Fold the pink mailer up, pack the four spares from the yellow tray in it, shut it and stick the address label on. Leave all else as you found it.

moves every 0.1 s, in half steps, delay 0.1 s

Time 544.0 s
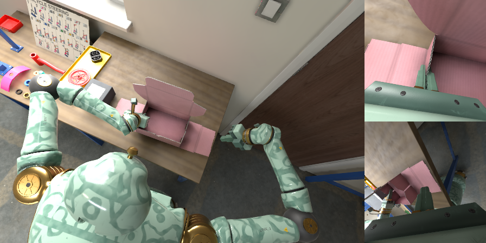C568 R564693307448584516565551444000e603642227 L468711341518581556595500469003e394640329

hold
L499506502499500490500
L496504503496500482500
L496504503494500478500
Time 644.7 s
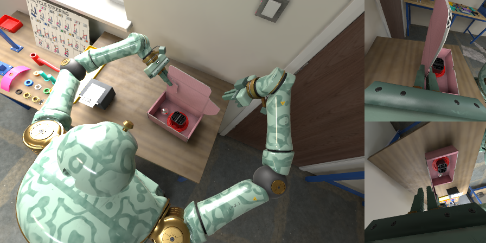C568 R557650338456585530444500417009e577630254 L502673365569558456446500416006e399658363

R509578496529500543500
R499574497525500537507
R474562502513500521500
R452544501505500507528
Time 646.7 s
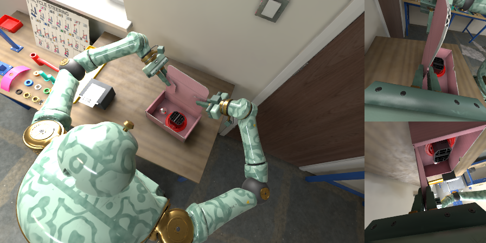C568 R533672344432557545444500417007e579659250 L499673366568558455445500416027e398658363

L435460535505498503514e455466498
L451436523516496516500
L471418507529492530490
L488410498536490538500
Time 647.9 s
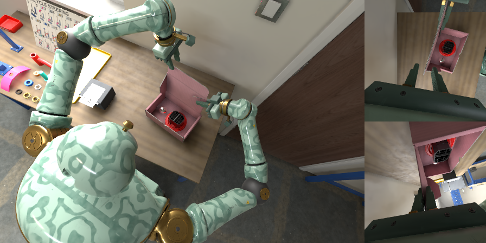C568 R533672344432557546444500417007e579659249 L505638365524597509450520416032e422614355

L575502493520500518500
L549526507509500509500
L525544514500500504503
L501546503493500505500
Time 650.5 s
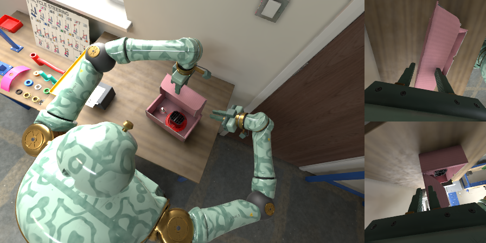C568 R552681332431559542448500414006e582660238 L512663354500600500447500415051e441621350

R508564548494480490500
R473558553497490494500
R446554557499496497500
R430550557
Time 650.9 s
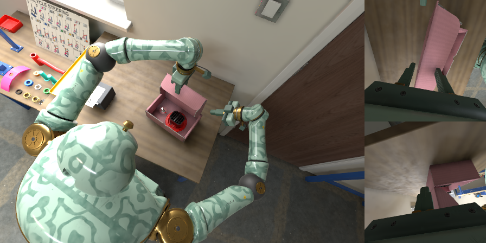C568 R552695342430564531459500409000e577661253 L512663354500600500447500415051e441621350

R421548548
R423544535
R450526520
R480508507
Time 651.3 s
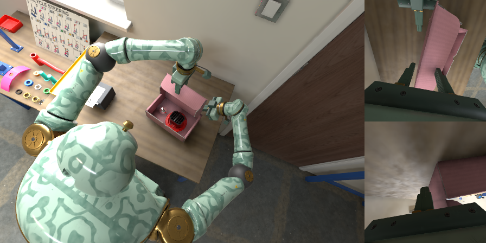C568 R536704352429564531460500408000e571667262 L512663354500600500447500415051e441621350

hold
hold
R490502481 L487508482500506500494
R482504467 L475518463500510500500
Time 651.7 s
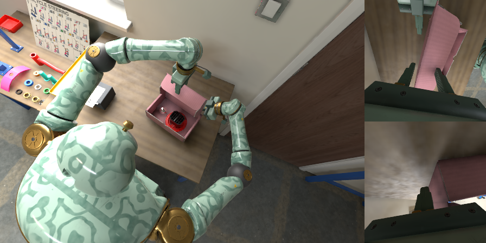C568 R535705352430564531459500409000e570668263 L512663354500600500446500416051e441621350

R486502476 L468528455501508498506
L467538457501504498512
R498500499 L468546459501502498500
L471550461505500496504
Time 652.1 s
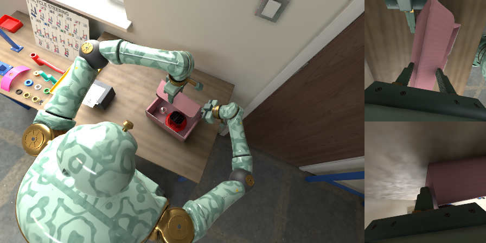C568 R533705348430564531459500409000e572670258 L505669345500600501442501418057e435622354

L475556466511500492500
L479558472512500491500
L484550480512500491500
L491544488512502491503
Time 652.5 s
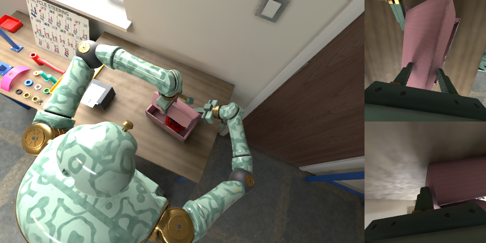C568 R533705348430564531459500409000e572670258 L500680338507599509443511419062e430627357

L495540493514502492500
L495538493514500492500
L493538492512500491495
L493536492511500492500
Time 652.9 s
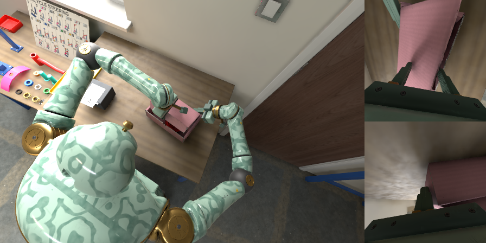C568 R533705348430564531459500409000e572670258 L499687336514597520444524421066e428630358

L494524494506502497500
L497512496
L499506497497500501500
L499504497497500501500
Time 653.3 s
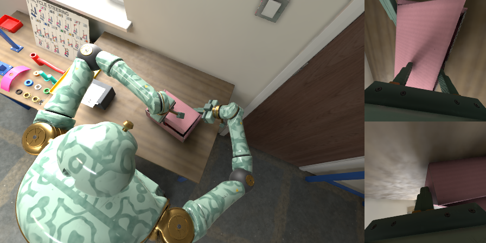C568 R533705348430564531459500409000e572670258 L498691335517595525445530422063e428632359

L498502499497500501490
L498502499497500501490
hold
hold
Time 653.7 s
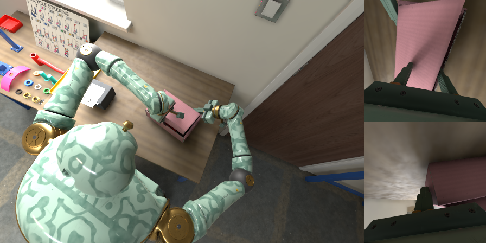C568 R533705348430564531459500409000e572670258 L498691335518595525445531422061e428632359

L500506500
hold
L500500500500500500500
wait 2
L500504500497500501510
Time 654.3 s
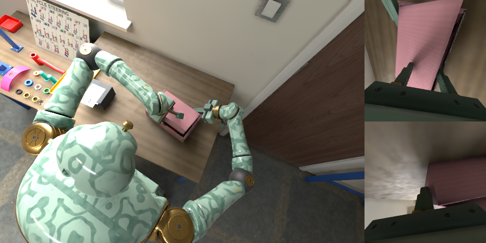C568 R533705348430564531459500409000e572670258 L498690335519595526446532422059e428632359

L500504500497500501504
L500504500497500501511
L499506497492500507500
L495516493483500514510
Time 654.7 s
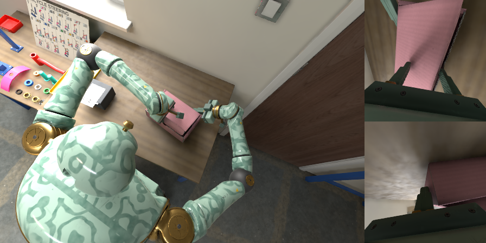C568 R533705348430564531459500409000e572670258 L498691335518595525445530422073e427632359

L492520489476500519500
L489522487473502519506
L492522489474500518500
L494526490475500516500
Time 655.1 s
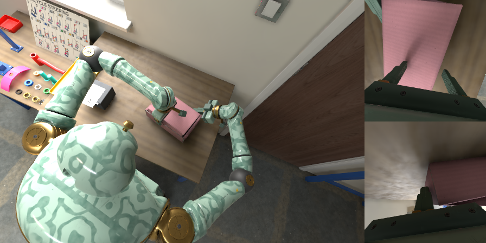C568 R533705348430564531459500409000e572670258 L497694333506599509442510419089e429634359

L495522493483500511500
L496510495
hold
hold
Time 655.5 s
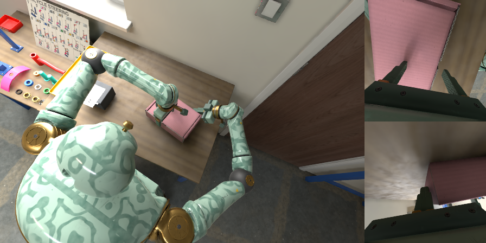C568 R533705348430564531459500409000e572670258 L496697332501600500442500418089e430637359

R522490505 L499476502498500504494
R544478506 L503444511498500504460
R556462490 L514426537499500502460
R555450466501500498510 L520432559497500501483
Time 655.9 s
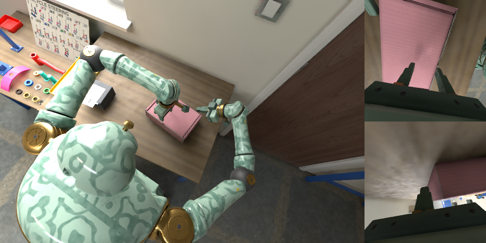C568 R539703348430564531459500409000e573668259 L497689334500600500442499418044e430633359

R552444456499500493507 L514458544
R544442453499498486511 L505484516
R529442452501494473500
R516444450503492461523
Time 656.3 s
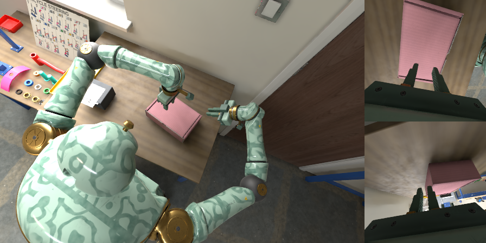C568 R550691339435569531460503408020e578660251 L499682342499600498442498418036e430629358

R510444449503492454500
R508448452502492455500
R505466471500494470500
R501488489
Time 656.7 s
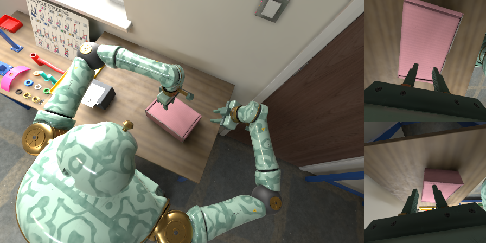C568 R552679329458586530468517407036e582649243 L499682342499600498442498418036e429629358

hold
hold
hold
hold
hold
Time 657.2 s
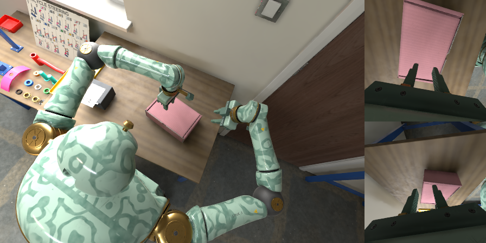C568 R552679329459587529469517406036e583647242 L499682342499600499442498418036e430629358

R498498499
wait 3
B499499503
B494497512
R498498499 B488493526
B482488539
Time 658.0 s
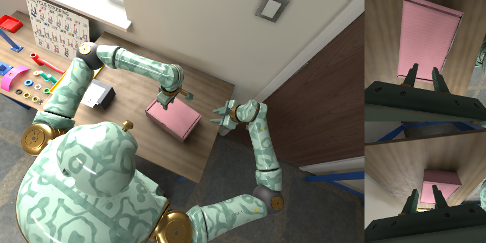C568 R551679329459587528471517406036e582647243 L498682342499600498443498418036e428629357

L497496496 B477485550
B472482560
B469480568
B467478573
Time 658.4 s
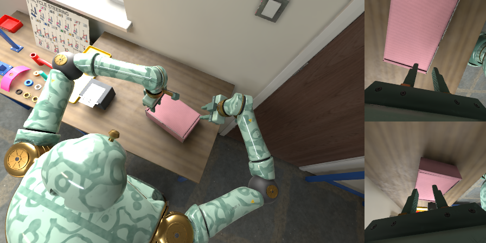C568 R536679333455587522484517403036e579647252 L482682338499600498456498410036e410629342

B465477576
B465477576
B467478573
B470479567
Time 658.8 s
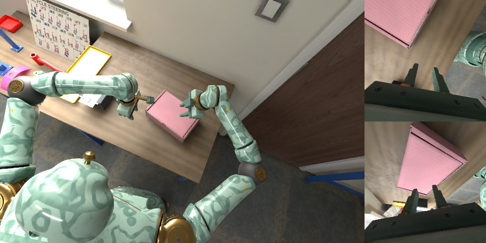C568 R511679334451587512507517402036e572647265 L457682326500600498477498403036e387629315

B473482559
B477485550
B482489539
B488493525
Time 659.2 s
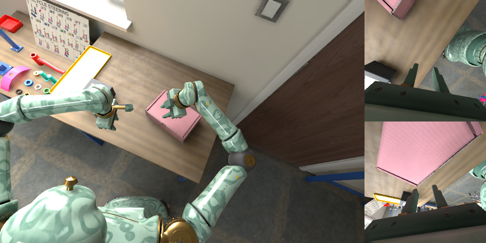C568 R492679331450587503524517405036e564647274 L440682314500600498495498400036e373629290

B494497512
hold
hold
hold
